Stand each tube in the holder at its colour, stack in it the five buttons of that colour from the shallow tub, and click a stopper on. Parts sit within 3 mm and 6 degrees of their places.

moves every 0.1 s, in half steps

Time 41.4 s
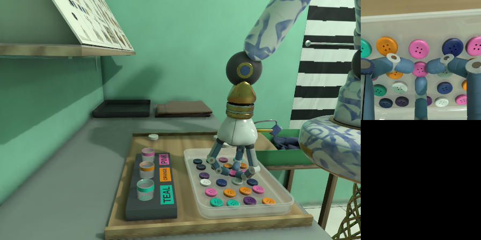C517 R533570371500600500454500411019t500481632i515509632m485509632e579440367

R500492500t500503499m504497498
R500482500
R500464500
R497448502
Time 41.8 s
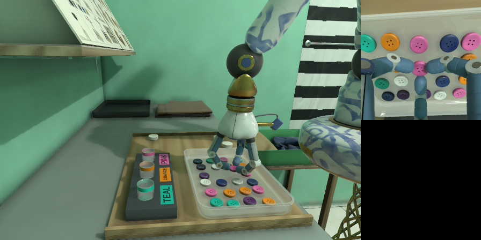C517 R533565371500600500454500411019t500481632i515508632m485508632e581438368

R479438505
R454442508e510492503
R425462511e478516496
R404482516e452536497
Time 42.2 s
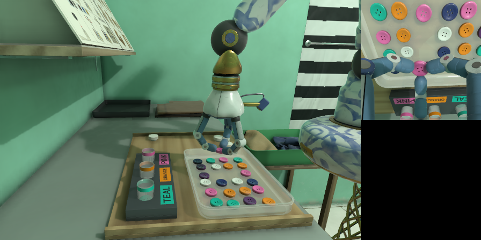C517 R521555373500600500454500411019t500481632i515508632m485508632e583437369

R393494519e438546502
R392496520e436552506
R393496519e435556509
R393496519e436562513
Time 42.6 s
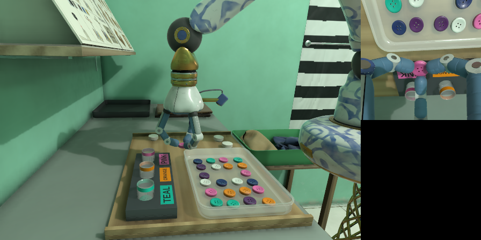C517 R499554377501600500454500411019t500481632i514508632m485508632e569447370

R395494518
R401498516
R428508512
R457518506t500504498i497497499
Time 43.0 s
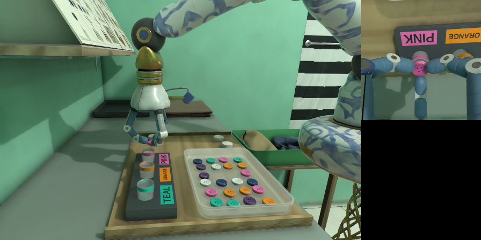C517 R481555380501600500454500411019t500481632i514508632m485508632e557461374

R482516503
R493508500
hold
hold
hold
